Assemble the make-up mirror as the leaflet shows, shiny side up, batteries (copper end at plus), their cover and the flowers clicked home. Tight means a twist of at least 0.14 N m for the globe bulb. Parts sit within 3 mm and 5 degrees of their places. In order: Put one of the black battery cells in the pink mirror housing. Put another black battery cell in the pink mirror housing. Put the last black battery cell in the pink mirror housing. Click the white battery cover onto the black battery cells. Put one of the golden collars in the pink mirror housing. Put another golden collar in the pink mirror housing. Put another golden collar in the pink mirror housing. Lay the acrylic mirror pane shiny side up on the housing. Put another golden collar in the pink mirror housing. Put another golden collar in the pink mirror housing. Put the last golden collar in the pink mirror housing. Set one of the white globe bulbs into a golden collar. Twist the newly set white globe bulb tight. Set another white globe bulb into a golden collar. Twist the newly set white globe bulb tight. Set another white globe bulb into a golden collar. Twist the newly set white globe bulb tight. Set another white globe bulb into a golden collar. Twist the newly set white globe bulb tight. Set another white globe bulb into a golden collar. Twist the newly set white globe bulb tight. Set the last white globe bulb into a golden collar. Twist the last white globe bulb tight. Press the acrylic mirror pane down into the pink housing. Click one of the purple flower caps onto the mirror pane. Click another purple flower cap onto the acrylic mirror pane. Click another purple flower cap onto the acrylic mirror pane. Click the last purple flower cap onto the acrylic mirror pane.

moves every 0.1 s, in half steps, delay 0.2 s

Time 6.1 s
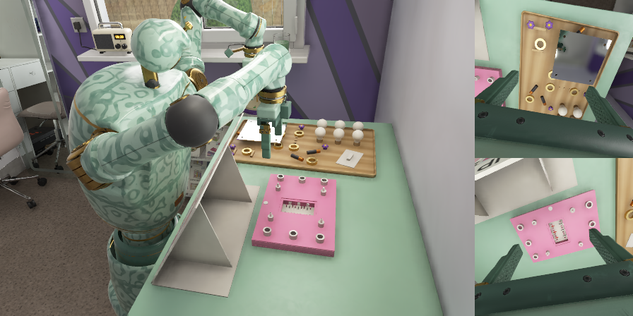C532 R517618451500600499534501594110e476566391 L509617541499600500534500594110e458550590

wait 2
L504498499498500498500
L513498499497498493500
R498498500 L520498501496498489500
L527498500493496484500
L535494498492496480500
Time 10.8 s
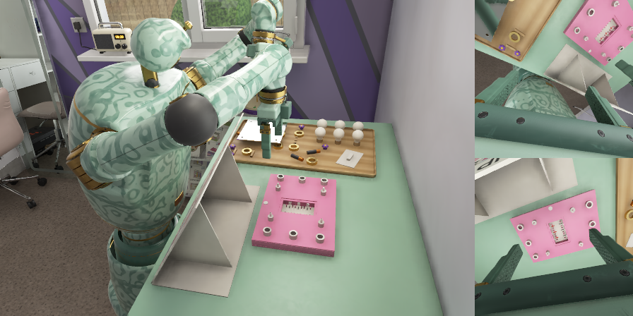C532 R517618451500600499534501594110e476565391 L511601511484596477517480403110e506582587

L516494520521482488500
L513494515517484489500
L508492512514488491500
L504494509510492494500
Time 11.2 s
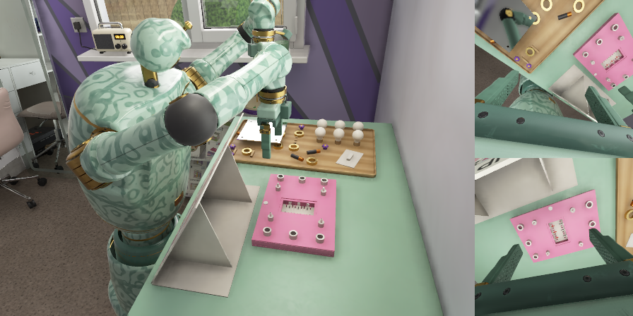C532 R517618451500600499534501594110e476565391 L515600516495600493528495404110e507577585

L503496507505494495500
hold
L500498500
L498498500502500500500
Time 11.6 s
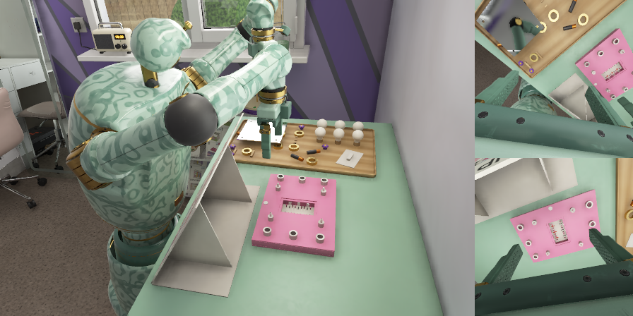C532 R517618451500600499534501594110e476565391 L516599517500600499533499406110e506574584

hold
L500498500500500500500
R498502491
R500508471500504500500
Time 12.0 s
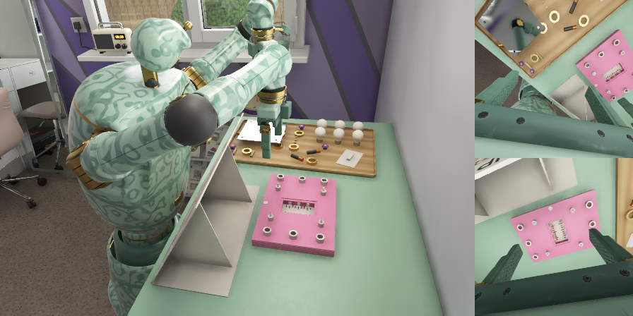C532 R517618451500600499534501594110e476565391 L516599517500600500534500406110e506573583

R500514447500512500500
R499522422500524500500
R497526405500538500500
R493528396500550500500
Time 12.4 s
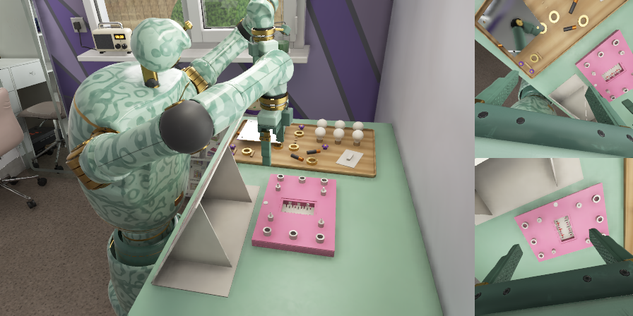C532 R517620443500600499539501592110e474567386 L517599517500600500534500406110e506573583

R489524397500554500500
R487522396500556500500
R482522397500556500500
R478520399500556502500
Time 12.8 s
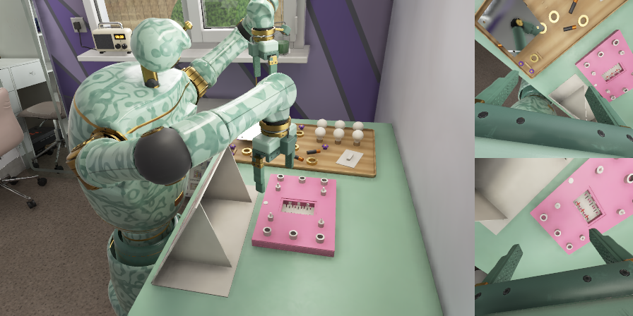C532 R516626421500600500569500572110e466571371 L517599517500600500534500406110e506573583

R476518398498556502500
R472514399498556500500
R467512400500556500500
R463512401500556500500
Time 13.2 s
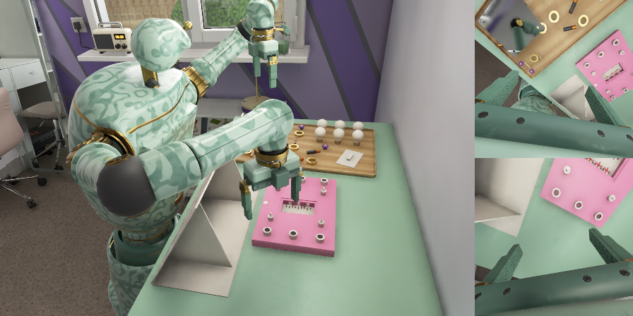C532 R511630400500600500592500539110e454576358 L517599517500600500534500406110e506573583

R461510403500556500500
R457506402498556502500
R454504405500552502500
R451504409500542500500
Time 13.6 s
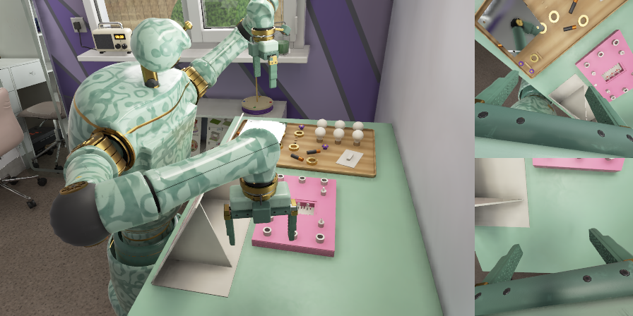C532 R503633378500600501600500498110e439580349 L517599517500600500534500406110e506573583

R455502420498530500500
R464500441498516500500
R477498464
hold
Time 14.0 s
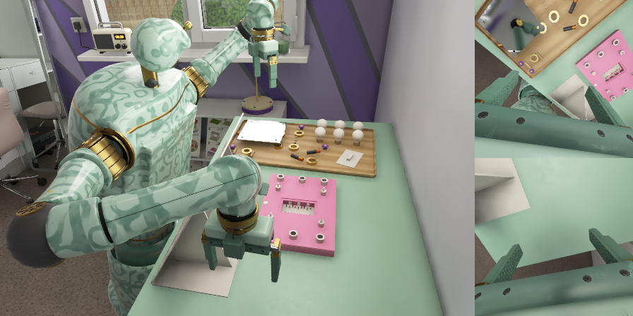C532 R494634360500600500595500470110e424585344 L516599517500600500534500406110e506573583

R497498495
R500500500500500502500
hold
hold
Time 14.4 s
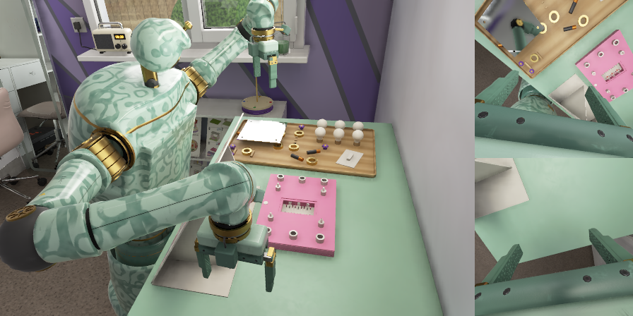C532 R492634357500600500595500470110e420586343 L516599517500600500534500406110e506573583

R500494502 L498496502
R498482502e498496500 L496484501e500492500
R498466502498500498500e497484503 L496468501e496478499
R496452501e497472505 L493454503498500498500e493464496
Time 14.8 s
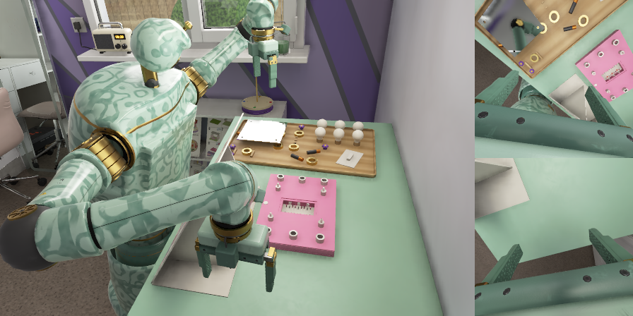C532 R492633357500600500595500470110e421586343 L516598517500600500534500406110e506573583

R496446501e499464506 L495448503e490458498
R498452500e498460508 L498452502e490456498
R500456500e498458508 L500456500e490456498
R500458500e498458508 L500458500e490456498
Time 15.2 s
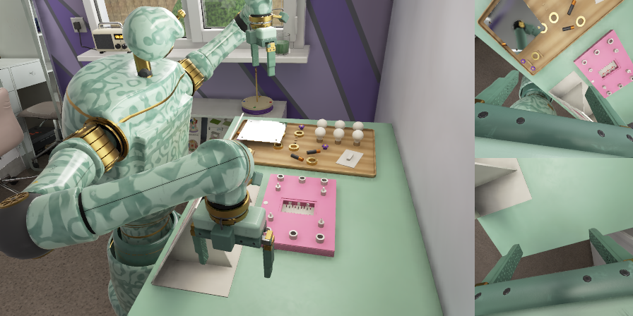C532 R492623357501600499595499470110e420580344 L516588518501600499534499406110e505567583

R500456500e498458508 L500456500e490454498
R500454500e498456508 L500456500e490452498
R500456500e498454508 L500456500e490452498
R500460500e500454508 L502458500e490454498
